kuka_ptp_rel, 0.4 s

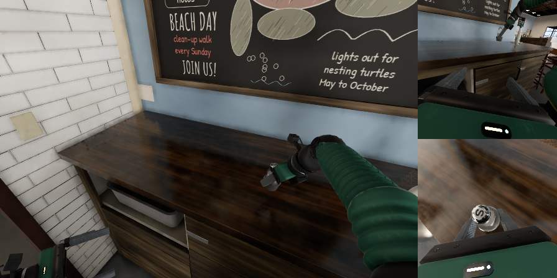R joints -4 14 -20 88 29 56 130, 593 -229 429, 48 21 -85, 41 -91 1, 57. L joints 73 27 17 121 58 89 23, 385 290 356, 51 -84 -19, -86 -49 -15, 110. Torso joints 644. Base. Head 0 31. Camera 121 0 894, 85 0 -52, 0 -100 0

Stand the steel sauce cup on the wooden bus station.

R: PTP_REL {A1 0.01, A2 -0.13, A3 -0.01, A4 0.13, A5 -0.01, A6 -0.02, A7 -0.04}
R: GRIP(51.0)
L: PTP_REL {A1 0.06, A2 -0.09, A3 -0.02, A4 0.09, A5 -0.03, A6 0.06, A7 -0.06}
SET_base({forward -0.3, left 0.2, turn_left 0.02})
